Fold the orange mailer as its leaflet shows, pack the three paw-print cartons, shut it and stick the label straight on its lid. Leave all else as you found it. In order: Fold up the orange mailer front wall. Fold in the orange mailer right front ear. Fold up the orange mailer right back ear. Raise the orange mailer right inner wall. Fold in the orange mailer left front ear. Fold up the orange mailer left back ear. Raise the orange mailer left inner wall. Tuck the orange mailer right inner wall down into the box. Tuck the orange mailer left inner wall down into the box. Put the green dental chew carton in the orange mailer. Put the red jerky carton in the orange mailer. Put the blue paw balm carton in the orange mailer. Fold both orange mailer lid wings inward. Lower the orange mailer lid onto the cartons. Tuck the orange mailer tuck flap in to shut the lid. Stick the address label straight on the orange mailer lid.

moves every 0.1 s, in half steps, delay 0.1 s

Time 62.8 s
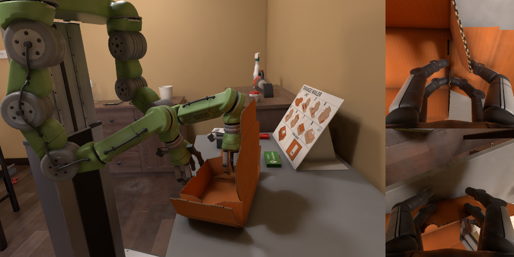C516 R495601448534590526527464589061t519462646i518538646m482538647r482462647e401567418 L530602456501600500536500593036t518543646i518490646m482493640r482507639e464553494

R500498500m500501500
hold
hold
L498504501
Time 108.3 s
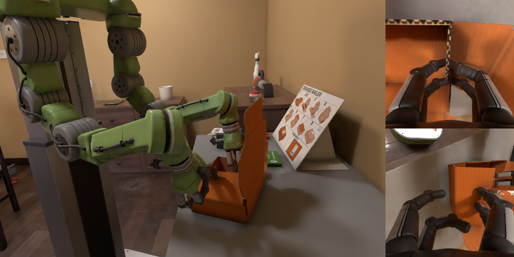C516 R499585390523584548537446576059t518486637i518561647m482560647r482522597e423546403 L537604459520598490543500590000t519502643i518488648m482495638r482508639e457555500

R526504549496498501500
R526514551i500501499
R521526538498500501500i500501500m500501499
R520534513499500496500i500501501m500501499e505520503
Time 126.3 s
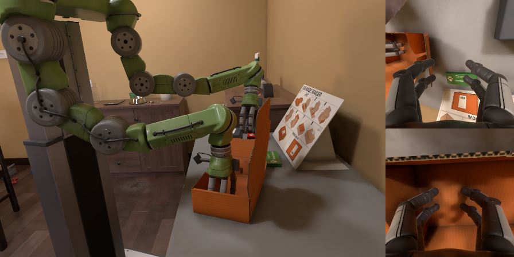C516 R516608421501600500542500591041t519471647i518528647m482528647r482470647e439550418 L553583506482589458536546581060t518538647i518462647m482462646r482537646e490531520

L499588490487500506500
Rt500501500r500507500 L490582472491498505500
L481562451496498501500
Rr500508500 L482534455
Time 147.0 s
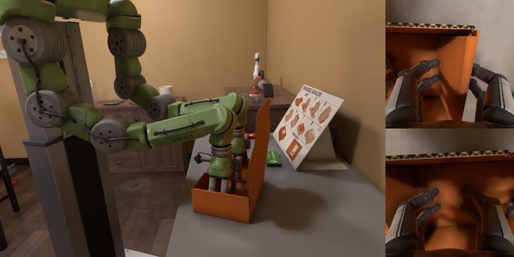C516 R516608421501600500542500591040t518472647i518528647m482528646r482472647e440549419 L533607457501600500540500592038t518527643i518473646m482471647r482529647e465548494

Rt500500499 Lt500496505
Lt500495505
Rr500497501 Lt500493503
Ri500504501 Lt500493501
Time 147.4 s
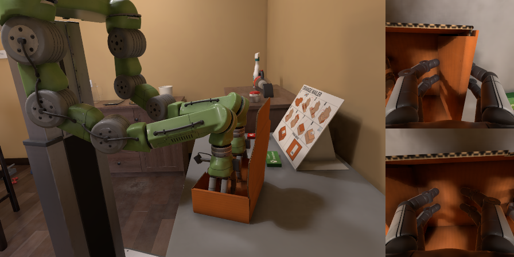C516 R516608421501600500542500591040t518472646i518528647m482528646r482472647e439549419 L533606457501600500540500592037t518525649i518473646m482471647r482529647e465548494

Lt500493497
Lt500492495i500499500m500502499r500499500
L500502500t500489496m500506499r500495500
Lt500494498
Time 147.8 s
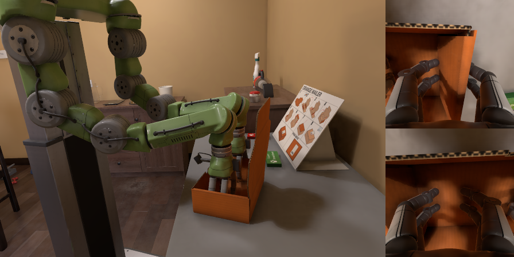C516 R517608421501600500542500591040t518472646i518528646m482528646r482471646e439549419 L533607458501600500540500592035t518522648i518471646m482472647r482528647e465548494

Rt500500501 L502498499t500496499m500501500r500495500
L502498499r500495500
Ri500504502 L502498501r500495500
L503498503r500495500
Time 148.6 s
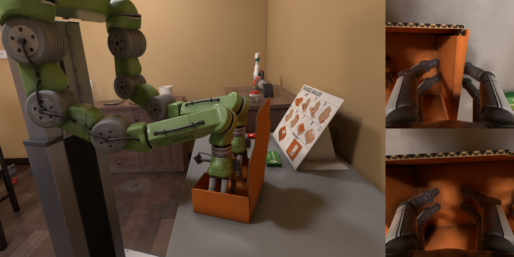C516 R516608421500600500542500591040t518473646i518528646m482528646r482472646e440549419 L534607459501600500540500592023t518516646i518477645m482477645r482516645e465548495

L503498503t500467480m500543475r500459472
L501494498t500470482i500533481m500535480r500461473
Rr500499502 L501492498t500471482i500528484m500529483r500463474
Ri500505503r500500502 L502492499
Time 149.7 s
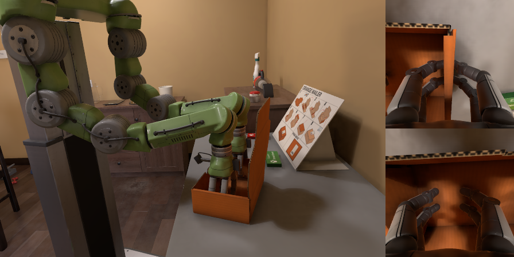C516 R517608421501600500542500591040t518472647i518527647m482528646r482471647e439549419 L534607461501600500540500592003t518508644i518489642m482489642r482508644e465548495

Ri500506502 L499506498i500499500m500499500r500501500
Ri500506502r500501501 Lt500501500i500499500m500499500r500501500
L500508500t500501499i500498500m500498500r500501499
L500506500t500503499i500497500m500497500r500502499
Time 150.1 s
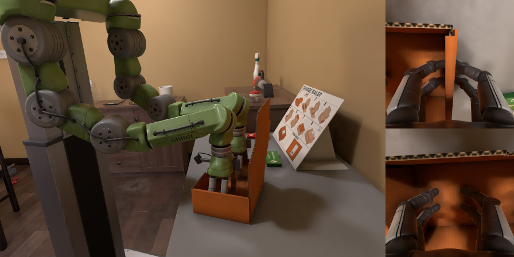C516 R516608420501600500542500591040t518472647i518528647m482528646r482471647e439549419 L534607460501600500540500592008t518511645i518487642m482487643r482511644e465548495

Rr500501501 Lt500510501i500491502m500491502r500510501
Lt500511502i500490503m500490503r500512502
Li500492503r500509502
L500500500i500496502m500497502r500504502
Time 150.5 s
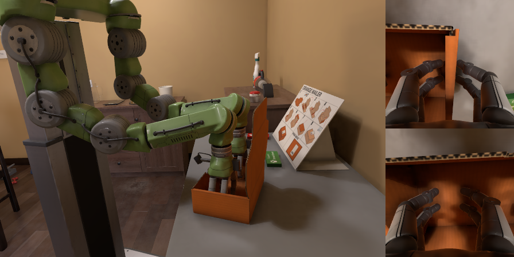C516 R516608420501600500542500591040t518472647i518528647m482528646r482472647e439549418 L534608460501600500540500592026t518521646i518478645m482478645r482520645e465548495

Ri500506502 Li500500501m500500501
Ri500506501 L502500499i500501501r500501501
hold
Rr500501501
L500498500
Rr500501501 L500462500
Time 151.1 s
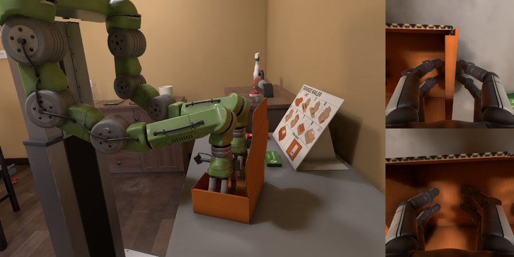C516 R516608420501600500542500591040t518473647i518529646m482528646r482472647e439549419 L534607460501600500540500592029t518523646i518477646m482477646r482523647e465548495

Rt500499500 L500412500
L501392498
Ri500505502 L502404499
L506436498494500485500
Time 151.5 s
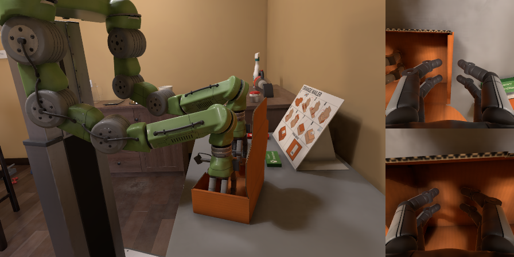C516 R516608420501600500542500591041t518472646i518529646m482528646r482472646e439549419 L534589460501600500540500592029t518523646i518477646m482477646r482523647e466541495

L515464494483500461500
L513484494483500461500
hold
hold
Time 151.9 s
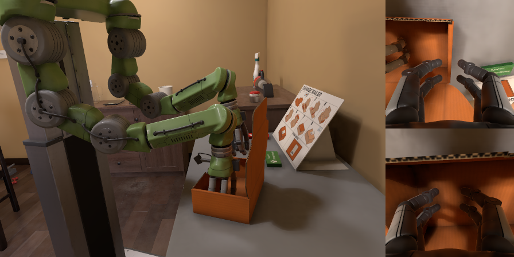C516 R516608420501600500542500591041t518472646i518528646m482528646r482472646e440549419 L537583459523597491539500592029t518523646i518477646m482477646r482523647e458546499

Ri500505503 L502502499500500500500
hold
Rt500499501
hold
hold
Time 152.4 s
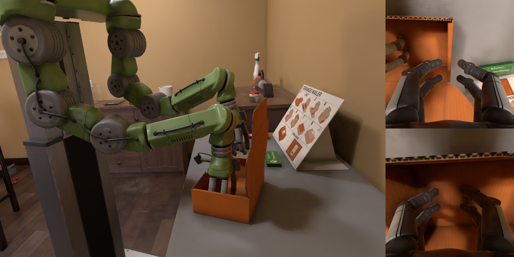C516 R517608421501600500542500591040t518472647i518528647m482528646r482471647e439549419 L537584459523597491539500592029t518523646i518477646m482477646r482523647e458546499

Ri500505502
hold
Lt500502500i500495500m500495500r500497500
Rt500500499 Li500492500m500492500r500484496
Rr500502501 Lr500482493
Li500495500r500482492
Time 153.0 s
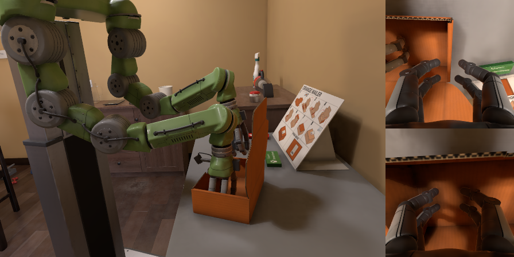C516 R517608421501600500542500591040t518472646i518528647m482528646r482471647e440549419 L537584459523597491539500592036t518524646i518472647m482472646r482514645e458546499

Lr500483491
Rt500500501 Lr500484490
Lr500485489
Rr500503501 Lr500486488
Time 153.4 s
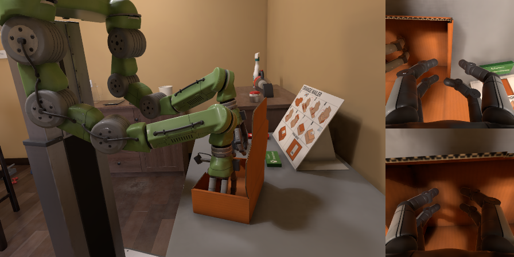C516 R517608420501600500542499591040t518472646i518528647m482528646r482471647e439549418 L537584459523597491539500592040t518524646i518469647m482469646r482493634e458546499

Lr500488488
Lr500491489
Ri500505502 Lr500495491
Lr500497492
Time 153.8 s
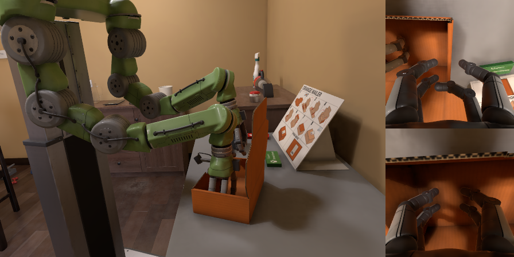C516 R516608420501600500542500591040t518472647i518528647m482528646r482472647e439549419 L537584459523597491539500592040t518524646i518469647m482469646r482480619e458546499

Lr500498493
L500502500r500499493
L500520500502498491500r500499493
Rr500503500e494506500 L499544498503496481500r500500493e466540511
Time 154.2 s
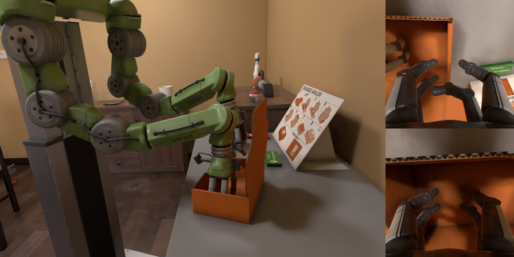C516 R516608420501600500542500591040t518472647i518528647m482528646r482472647e439549419 L537585459525596491539499592040t518524646i518469647m482469646r482477609e457547499

L497556497504496478500r500500493
Rt500500499 L497554497505496480500t500499500r500500494
L499546496503498487500t500495497r500501494
L498542494502498491500t500494496r500501494
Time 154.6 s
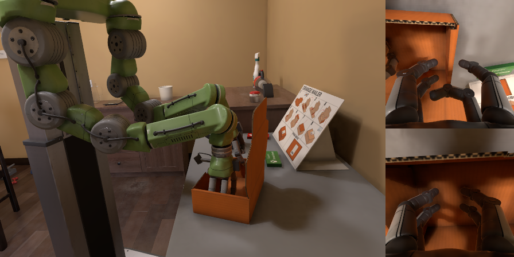C516 R516608420501600500542499591040t518472646i518528647m482528646r482472646e440549418 L537594459537593495536491593039t518524646i518469647m482469646r482477602e451554501

L499528496r500501496
Rt500500501i500505502 Lt500496497
Lt500497497
hold
Rr500503501 Lr500500501
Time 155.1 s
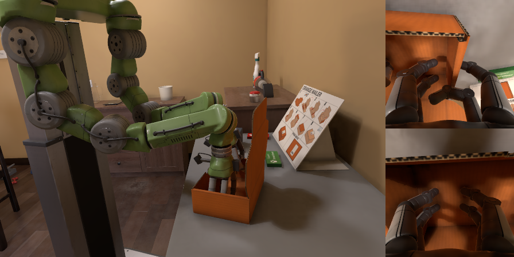C516 R516608420501600500542499591040t518472646i518528647m482528646r482472646e439549418 L536599458539592495535490593032t518516640i518469647m482469646r482478597e449556502

hold
Lr500500502
L500502500
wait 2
Rt500499500 Li500512500m500512500
Li500517497m500516497r500501500
Ri500504502 Li500519495m500519495
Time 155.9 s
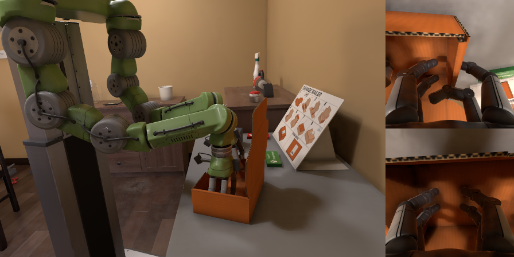C516 R516608420501600500542500591040t518472647i518528647m482528646r482472646e440549418 L536599458539592495535490593029t518516640i518471647m482471646r482478598e448556502

Li500518493m500518493r500502499
Li500517492m500517492
Lt500500501i500517491m500517491
L502502501t500499499i500516490m500516490r500500502
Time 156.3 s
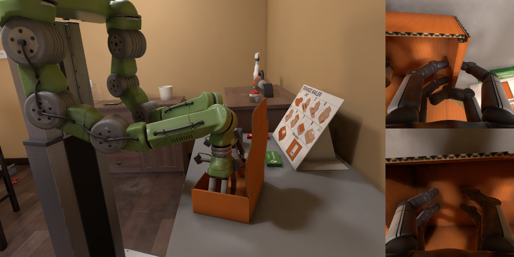C516 R516608420501600500542499591040t518472646i518528647m482528646r482472646e439549418 L536599458539592495535490593008t518516640i518492641m482492641r482479596e448556502

Lt500496496i500516490m500516490r500498503
Lt500497496i500516490m500516490r500497504
Lt500496496i500515490m500515490r500497504
Lt500493495i500515489m500515489
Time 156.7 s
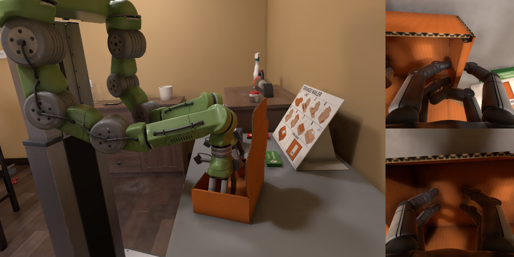C516 R516608420501600500542499591041t518472646i518529647m482528646r482473646e439549418 L536599458539592495535490593005t518518639i518497638m482497638r482478598e448556502

Ri500501501r500501501 Lt500489494i500515489m500515489r500500502
Rr500500501 L503500505500500500500
L503508505497502503500
Rt500498501i500500502 L503516505495502503500t500496502r500502499
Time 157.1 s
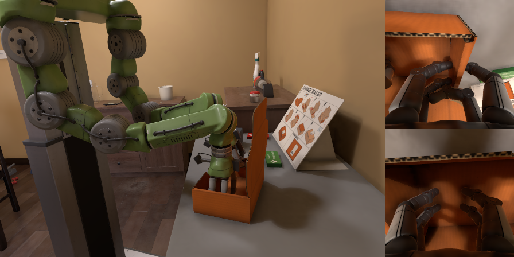C516 R516608420501600501541499591042t518473646i518530647m482528646r482474646e439549418 L536599458539592494536490593004t518519638i518499637m482499637r482477598e448556502

Ri500499502r500499502 L502526508t500491500r500503498
Rr500498501 L502534508t500486498r500504499
Ri500498501r500498501 L502542508t500482493r500503502
L502550508503498503500t500481492r500502507
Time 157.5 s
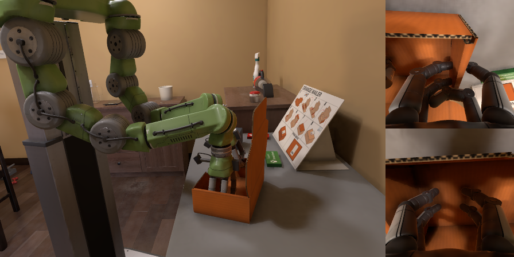C516 R516608420501600501542499591042t518472647i518530647m482528646r482474647e440549418 L536600458540591492537492593003t518519641i518500636m482500636r482480592e448556503

Rr500497501 L502550508503498503500
Ri500497501
Rr500496501
hold
Rt501498501i500497501r500496501
Ri500496500
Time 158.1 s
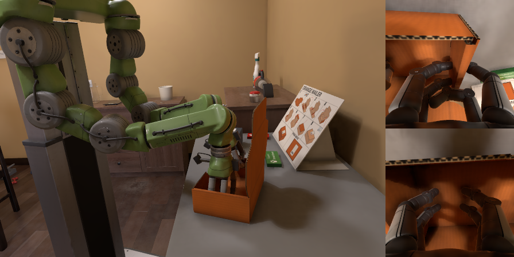C516 R516608421501600501542499591041t518472647i518529647m482528646r482473647e440549418 L536600458540591493536491593003t518518641i518499636m482499636r482479592e448556502

Rr500495501
hold
Ri500496500r500495501
Ri500496500r500495501
Ri500495500r500495501
Lt500497499i500491506m500491506r500499506
Rt500498500r500495501 Lt500493496i500486506m500486506
Rr500495501 Lt500492495i500484507m500484507r500499506
Lt500493495i500486503m500486503r500501509
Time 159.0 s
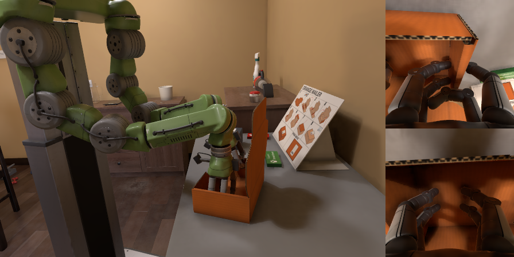C516 R516608421501600500541499591041t518472647i518529647m482528646r482472647e440549419 L537601458541591493536491593008t518517640i518493640m482493640r482477590e448556503

Ri500496500 Lt501493495i500488501m500488501r500505513
Lt501494495i500490500m500491500
Li500495499m500495499
hold
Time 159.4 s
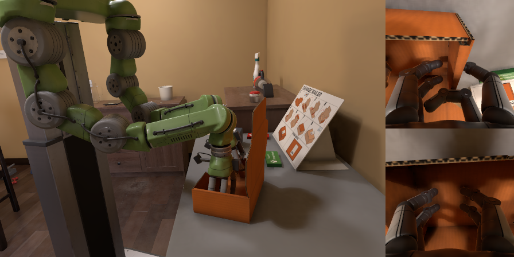C516 R516608421501600500542499591041t518471647i518528646m482528646r482471646e440549419 L537601459541591492536492593021t519515637i518477643m482477643r482476587e448557503

Rt500501500
Rr500497501
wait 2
L496530501
Rt501502500r500497501 L497514503
L499490502504500507500
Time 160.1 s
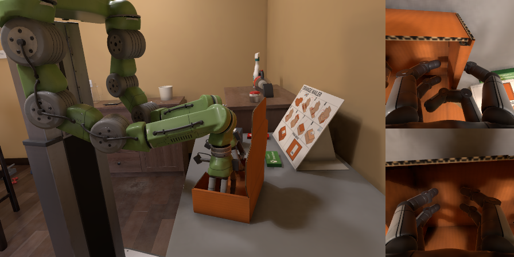C516 R516608421501600500542499591041t518471646i518528646m482528646r482471646e440549419 L537601459541591492536492593024t519515637i518476642m482475642r482476588e448557503

Rt500502501 L499462504503500510500t499501503r500503509
Rt500502501 L503430505497502521500t498500503r500504511
R493520498 L507414504494504531500t497500503m500501500r500500503
R496500501500498500500i500497501r500497502 L507440502496504524500t499500501i500500501m500501501r500499499
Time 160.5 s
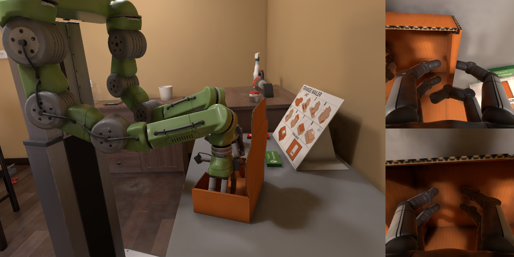C516 R516608421500600500542500591041t519472647i518528646m482528646r482472646e440549419 L537591460530595492538496592024t518515639i518476642m482475642r482480601e455551500

R502474506500496500500 L504476501t500501501i500500503m500500503r500499496
R504436507r500498501 Lt501502501i500501503m500501503
R502400506t500499499i500502499r500502499 Li500500503m500500503r500499498
R497376503r500503499 L494496502
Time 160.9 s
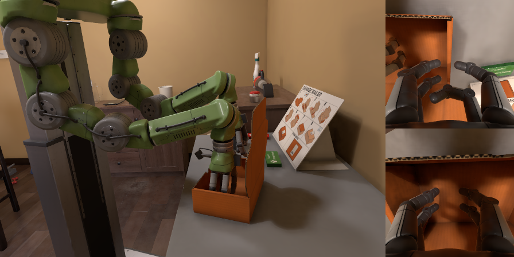C516 R517602422500600500540500592036t519473647i518525647m482528646r482469648e440547419 L538586460523597491539500592025t518516640i518475644m482475644r482479598e457548499

R496370501
R498412501 Lm500500501
R500466500
R499496498
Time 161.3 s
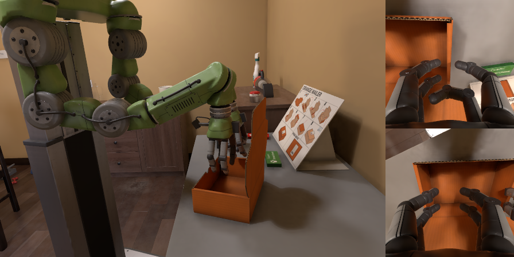C516 R517578422501600500540500592040t519472646i518527646m482528646r482471647e443536419 L537586460523597491539500592026t518517641i518475646m482475646r482478597e457548499

hold
hold
hold
hold
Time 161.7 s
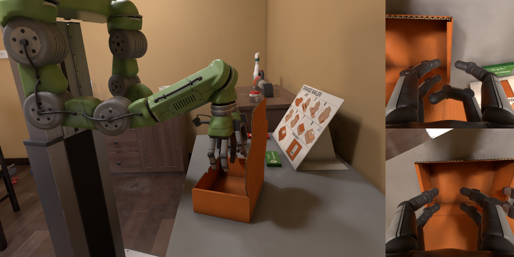C516 R517578422500600500540500592040t519472646i518527646m482528646r482471647e443536419 L537586460523597491539500592026t518517641i518475646m482475647r482478597e457548499

hold
hold
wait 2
L496498499
hold
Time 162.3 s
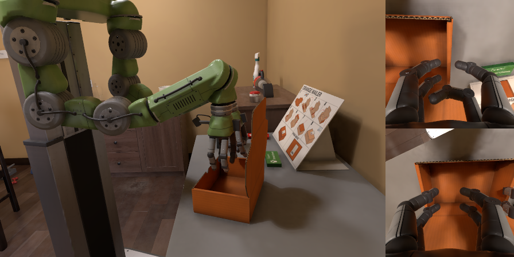C516 R517578422500600500540500592040t519472646i518527646m482528646r482471647e443536419 L537586460523597491539500592026t518517641i518475646m482475647r482478597e457548499

hold
hold
R471500462501498496500t500497500i500504500m500503500r500497499 L534482532503536505500t501515505i500479501m500479500r500513524
R442500422504498493500t500491500i500509500m500509500r500492499 L571466564508574512500t501529506r500568549
